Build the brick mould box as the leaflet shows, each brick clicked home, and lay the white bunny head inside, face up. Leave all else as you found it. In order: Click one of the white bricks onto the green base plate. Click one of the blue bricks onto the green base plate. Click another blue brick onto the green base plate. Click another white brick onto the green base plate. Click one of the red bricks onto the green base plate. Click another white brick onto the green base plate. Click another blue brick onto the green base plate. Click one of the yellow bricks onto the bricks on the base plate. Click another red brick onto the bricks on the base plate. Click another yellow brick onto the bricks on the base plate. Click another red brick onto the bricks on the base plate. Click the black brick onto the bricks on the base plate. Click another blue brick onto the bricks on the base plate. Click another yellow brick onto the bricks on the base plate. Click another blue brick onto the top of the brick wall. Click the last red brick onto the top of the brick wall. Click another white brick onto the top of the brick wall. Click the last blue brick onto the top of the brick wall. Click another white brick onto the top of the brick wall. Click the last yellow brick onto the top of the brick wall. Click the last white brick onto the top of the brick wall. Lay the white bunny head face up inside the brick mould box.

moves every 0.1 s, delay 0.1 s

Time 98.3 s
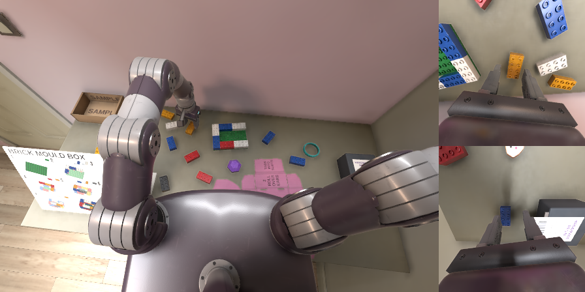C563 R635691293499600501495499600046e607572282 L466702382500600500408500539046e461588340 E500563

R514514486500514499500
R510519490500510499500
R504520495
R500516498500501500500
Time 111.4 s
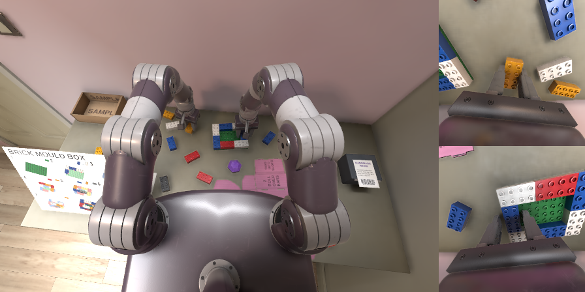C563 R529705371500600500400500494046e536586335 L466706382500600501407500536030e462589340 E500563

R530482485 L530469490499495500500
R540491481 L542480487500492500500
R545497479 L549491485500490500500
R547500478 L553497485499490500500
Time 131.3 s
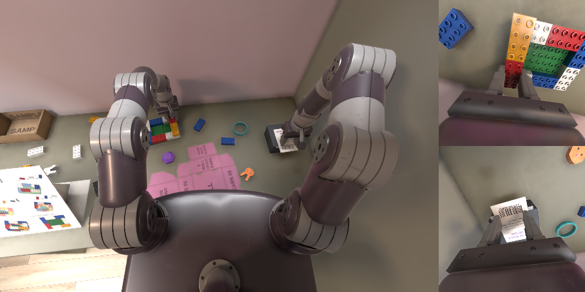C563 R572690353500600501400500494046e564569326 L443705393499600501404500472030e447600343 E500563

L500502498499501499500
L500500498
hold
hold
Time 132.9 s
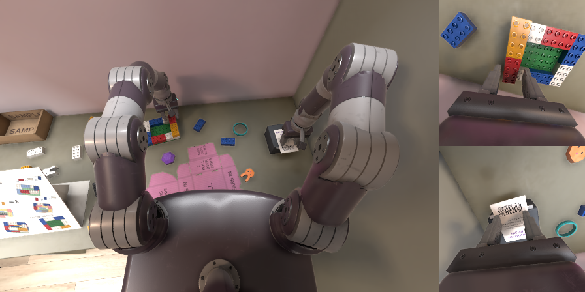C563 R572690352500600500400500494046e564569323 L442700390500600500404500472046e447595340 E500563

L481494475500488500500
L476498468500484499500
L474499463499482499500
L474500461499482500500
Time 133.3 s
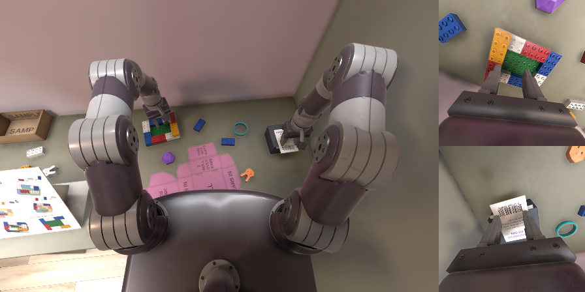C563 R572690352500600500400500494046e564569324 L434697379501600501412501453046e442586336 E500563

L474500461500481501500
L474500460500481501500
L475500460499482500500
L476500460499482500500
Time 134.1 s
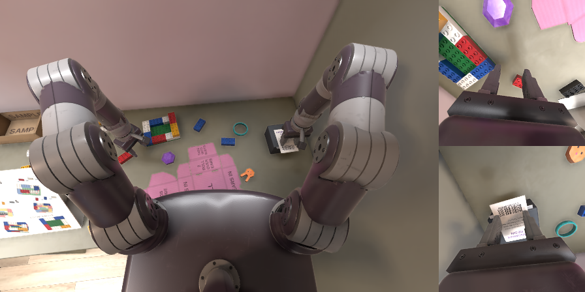C563 R572690352500600500400500494046e564569324 L413697345501600501451501413046e426575322 E500563

L478500458499482501500
L479500458499482500500
L480500457499481500500
L480499457500481500500
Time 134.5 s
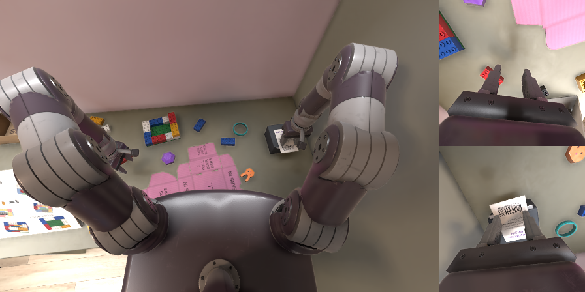C563 R572690352500600500400500494046e564569324 L404697327500600501478501403046e417573313 E500563

L481500457500482500500
L481500456499482501500
L481500456499481501500
L483500456499481500500
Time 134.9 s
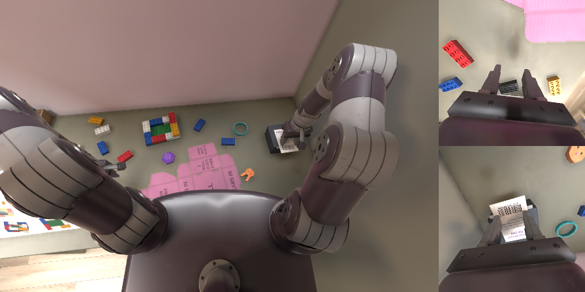C563 R572690353500600500400500494046e564569324 L395697308500600501506501400046e408571301 E500563

L484500456500482500500
L484500455500482500500
L484500454500481500500
L486502455499482500500
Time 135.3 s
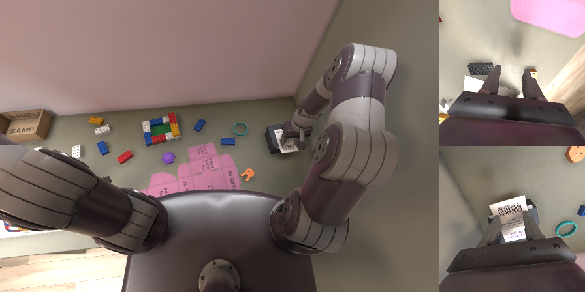C563 R572690353500600500400500494046e564569324 L388697290501600501534501406046e402571287 E500563

L487504458499483501500
L490506467499487501500
L493508477500491500500
L496508487500495500500
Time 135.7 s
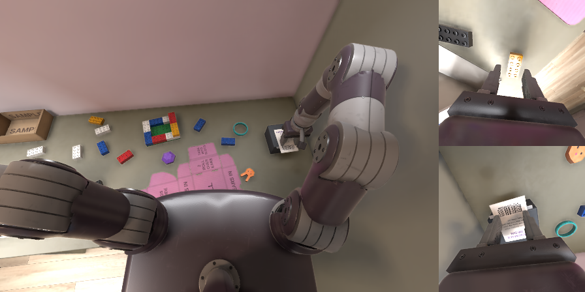C563 R572690353500600500400500494046e564569325 L384699274500600500554500416046e397573274 E500563

L499506495
L501504499
hold
hold
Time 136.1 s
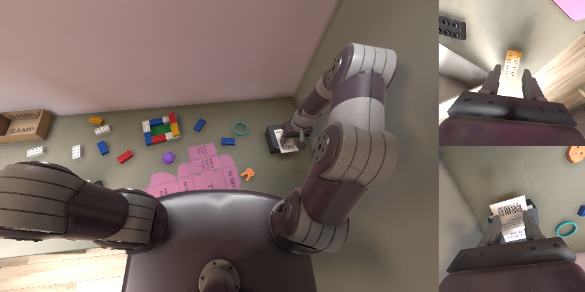C563 R572690353500600500400500494046e564569324 L383702272500600500556500417046e395576271 E500563

hold
L501502500
L502506501500501500500
L503511502500502500500
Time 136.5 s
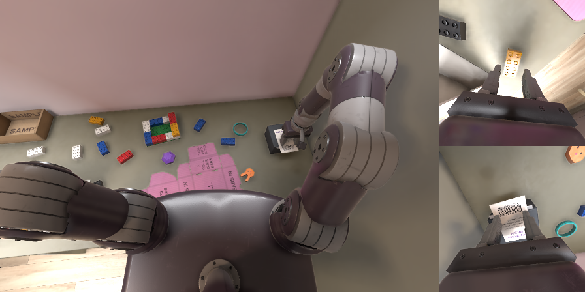C563 R572690353500600500400500494046e564569324 L383703273500600500556500417046e394577272 E500563

L503514503500502500500
L501514502
L501513500
L500509499
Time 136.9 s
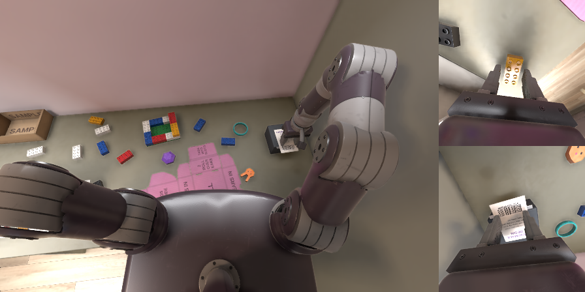C563 R572690353500600500400500494046e564569324 L384710274500600500554500416046e393583273 E500563

L501505499
hold
hold
hold
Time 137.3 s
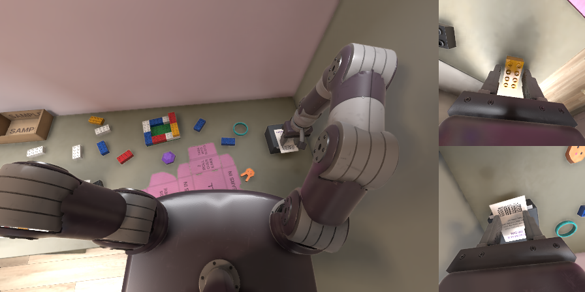C563 R572690353500600500400500494046e564569324 L384711274500600500554500416046e393585273 E500563

L500499499500500500460
L500499499500500500460
L500499499500500500460
L500499500500500500490
L501500500500500500490
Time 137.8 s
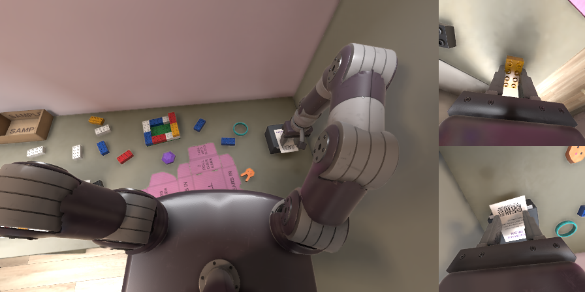C563 R572690353500600500400500494046e564569324 L384711273500600500554500416030e393584273 E500563

L501500499500500500490
hold
hold
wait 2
L501489500
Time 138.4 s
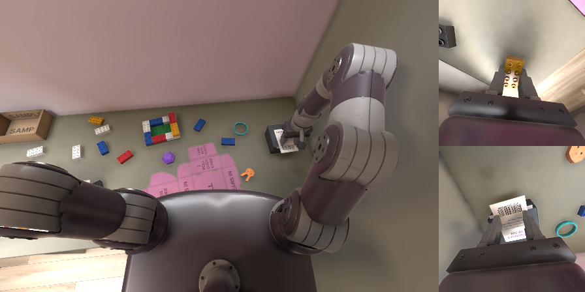C563 R572690353500600500400500494046e564569324 L384711273500600500554500416030e393585273 E500563

L501477501
L502467506500501500500
L505463515500501500500
L508470530500502500500e519473522
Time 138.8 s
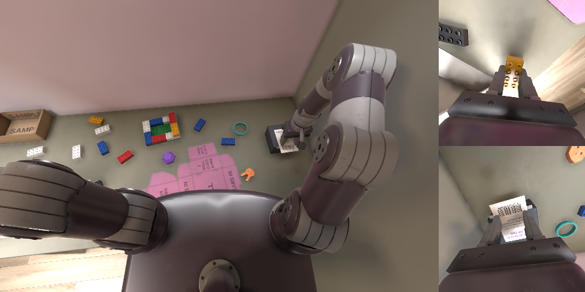C563 R572690353500600500400500494046e564569325 L384701276500600500554500416030e395576274 E500563

L510481543500503500500e519485531
L512491550500504499500e516494537
L513497554501504499500e514500539
L515500555501504499500e515503539
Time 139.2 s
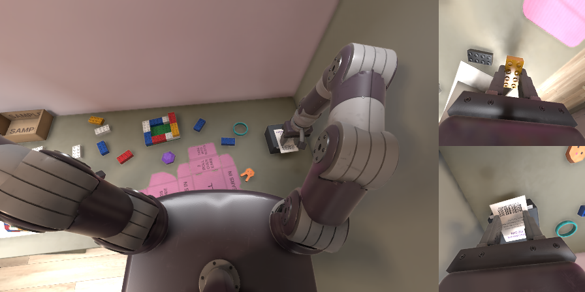C563 R572690353500600500400500494046e564569324 L388694294500600499550499413030e403568286 E500563

L516499554501503500500e517503537
L517499553501503500500e518504534
L519499553501504499500e518504533
L520499553501504499500
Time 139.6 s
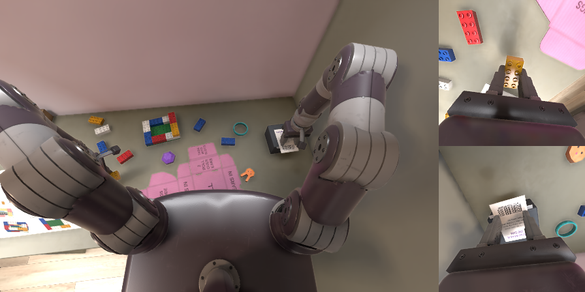C563 R572690353500600500400500494046e564569324 L395694317499600499545499411030e410569302 E500563

L520499553501504499500
L521499553502504499500
L523499552502503500500
L524499551501503500500
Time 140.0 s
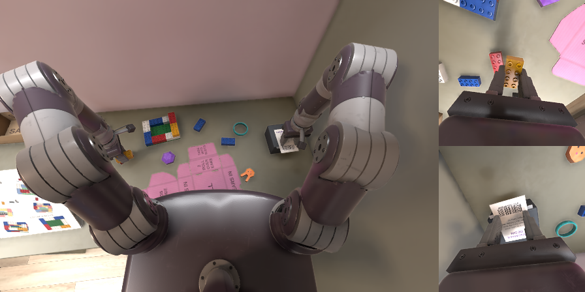C563 R572690352500600500400500494046e564569324 L403694340500600499540499408030e418572315 E500563

L524499550501504499500
L525499550501504499500
L525499551501504499500
L526499550501504499500
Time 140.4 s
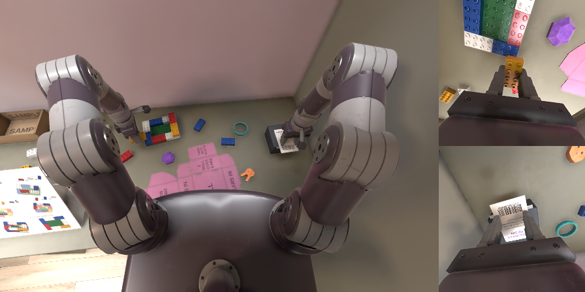C563 R572690352500600500400500494046e564569324 L414694365500600499534499406030e429578328 E500563

L528499549501504500500
L528500547501503500500
L527501544501503499500
L522504535501503499500
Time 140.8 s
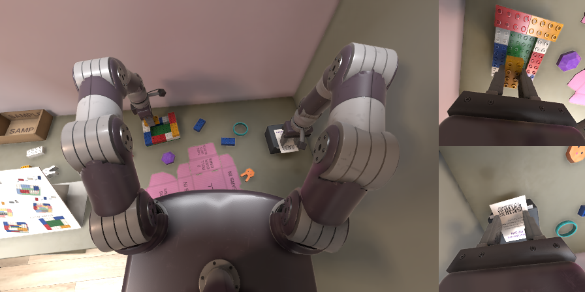C563 R572690352500600500400500494046e564569324 L424694383500600499530499405030e435585335 E500563

L516506524501502500500
L509506512
L503504503
L501502500
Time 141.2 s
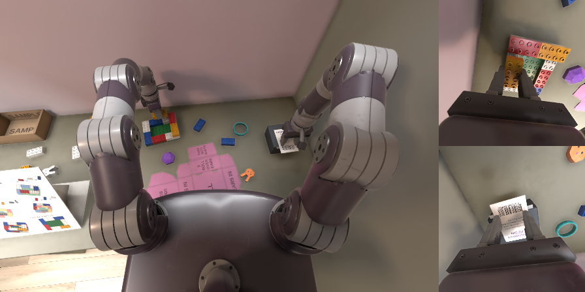C563 R572690352500600500400500494046e564569323 L430697392500600500528500404030e440593339 E500563

hold
hold
L500499499
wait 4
L499503498
L498507497
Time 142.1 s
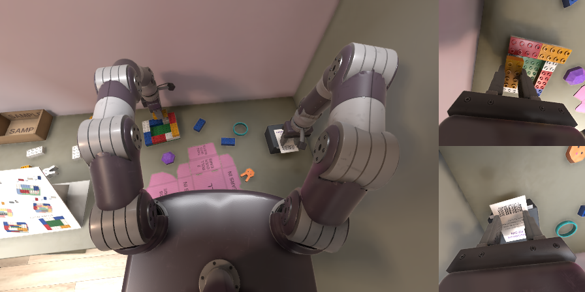C563 R572690352500600500400500494046e564569324 L430697392500600500528500404030e440594340 E500563

L498509498
L499509499
L500508500
L501507500
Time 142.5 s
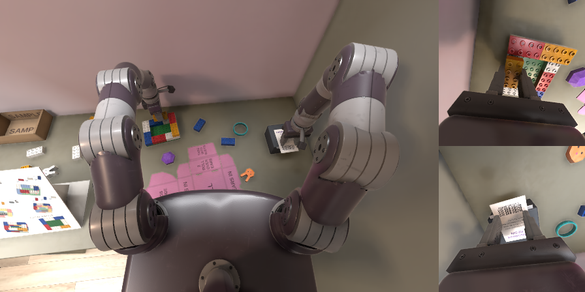C563 R572690352500600500400500494046e564569323 L430702392500600500528500404030e439598340 E500563

L502505499
L501503499
L500502499
L500502499
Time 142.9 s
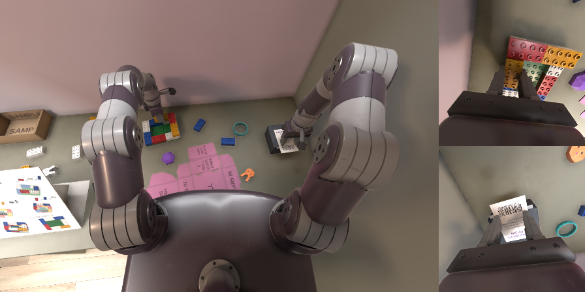C563 R572690352500600500400500494046e564569323 L430704392500600500528500404030e440599341 E500563

L500503499
L500506499
L500511499
L500515499500500499500
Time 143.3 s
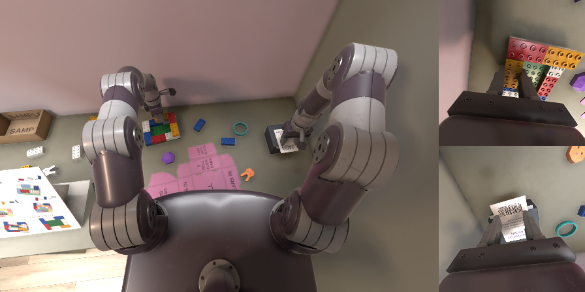C563 R572690352500600500400500494046e564569324 L430705392500600500528500404030e439600342 E500563

L500515499501500497500
L500513499501500497500
L500513499500500500500
L500512499499500503500
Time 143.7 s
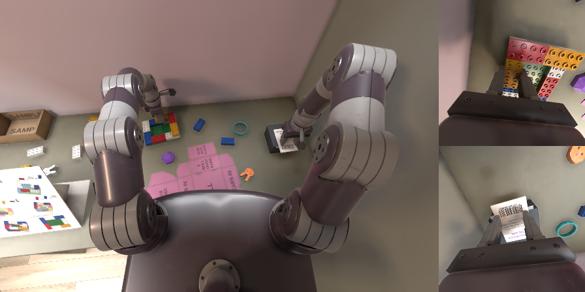C563 R571690353500600500400500494046e563569325 L429705393500600500528500404030e439602343 E500563

L500506499
L500501499500500500500
L500500498
hold
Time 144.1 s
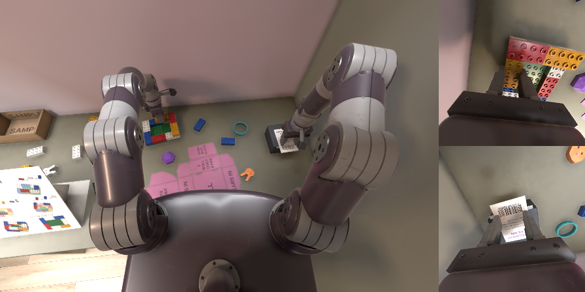C563 R572690353500600500400500494046e564569324 L430705392500600500528500404030e440601342 E500563

hold
L500500498
hold
L500500499500500500516
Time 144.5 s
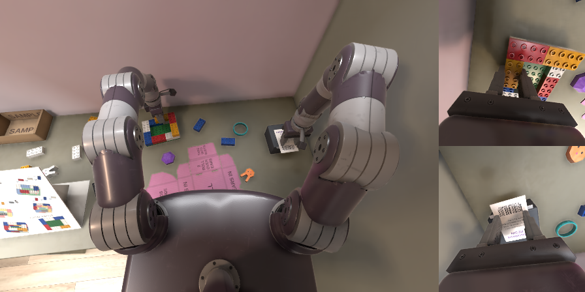C563 R572690352500600500400500494046e564569324 L430705392500600500528500404030e440600341 E500563

hold
hold
L500499499
L500498499
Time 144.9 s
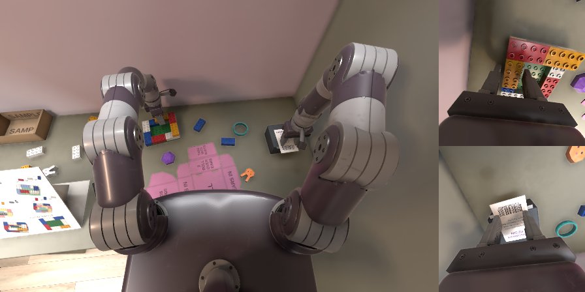C563 R572690352500600500400500494046e564569323 L430706392500600500528500404046e440601341 E500563

L500493499
L500487498
L499481496500499500500
L496480492500498500500
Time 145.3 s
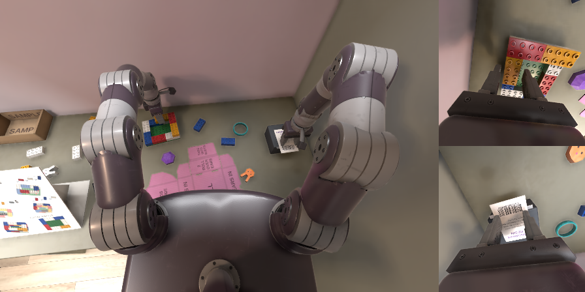C563 R572690352500600500400500494046e564569323 L430702391500600500528500404046e440598341 E500563

L488486483500496500500
L480494473500493499500
L474498465500490499500
L470499459500489500500
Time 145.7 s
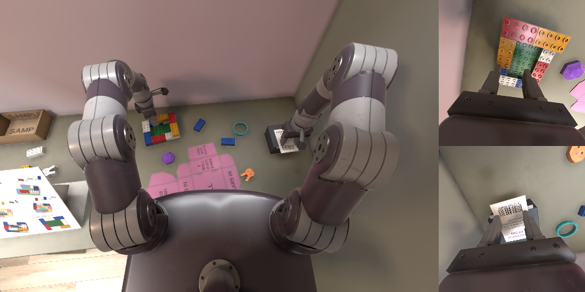C563 R572690352500600500400500494046e564569323 L424697383500600500536500407046e436589337 E500563

L468499457499489501500
L469500457499488501500
L469500456499488500500
L469500457499489500500
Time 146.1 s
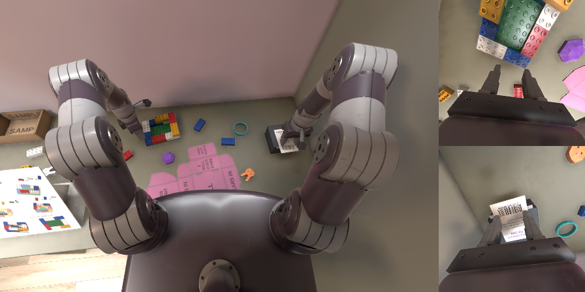C563 R572690352500600500400500494046e564569324 L410697365500600500552500414046e427582330 E500563

L469501458500489500500
L472503461500489501500
L478506470499492501500
L486508480499495500500
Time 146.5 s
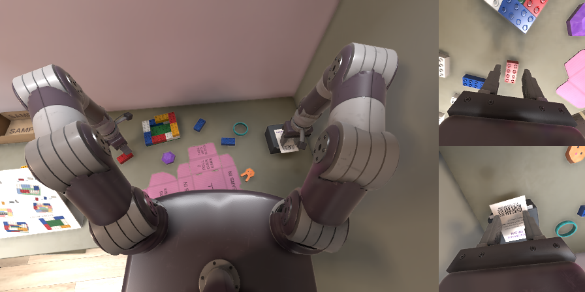C563 R572690352500600500400500494046e564569324 L397699347500600501565500424046e416579320 E500563

L493508490
L497506496500499501500
L500503498
hold
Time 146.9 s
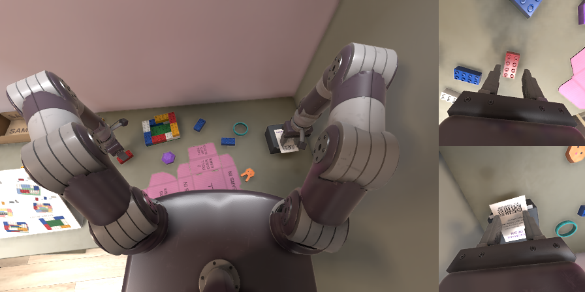C563 R572690352500600500400500494046e564569324 L395702344500600500567500426046e414581319 E500563

hold
hold
L499502500
L499506500
L498511500500501500500
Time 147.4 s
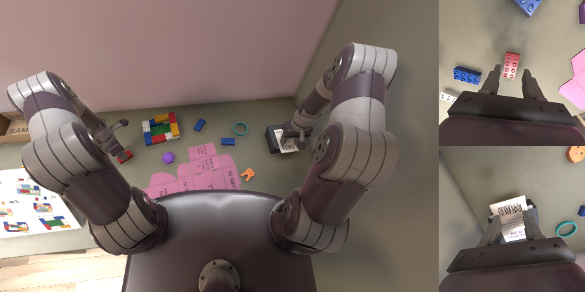C563 R572690352500600500400500494046e564569324 L395702344500600500567500426046e413581320 E500563

L498514500
L499514500
L500513499500500500500
L501509499
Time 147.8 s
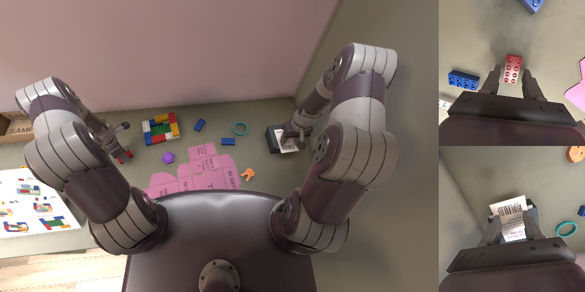C563 R572690352500600500400500494046e564569324 L394708345500600500567500425046e412587321 E500563

L500505500
hold
hold
L501499499500500500460
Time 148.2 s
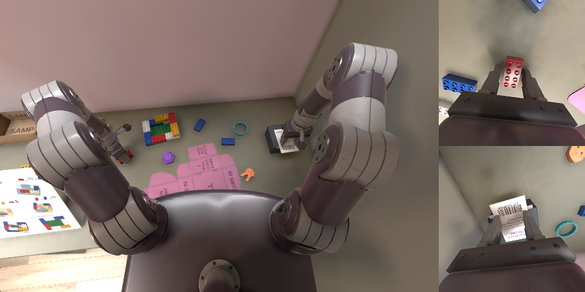C563 R572690352500600500400500494046e564569324 L394711344500600500567500425046e412590322 E500563

L501499499500500500460
L500499499500500500466
hold
hold
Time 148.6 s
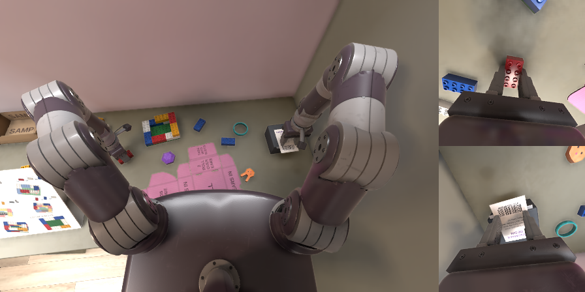C563 R572690352500600500400500494046e564569324 L394711344500600500567500425030e412590322 E500563

hold
L501489499
L501478500
L503469504500502500500
L507464510500504500500
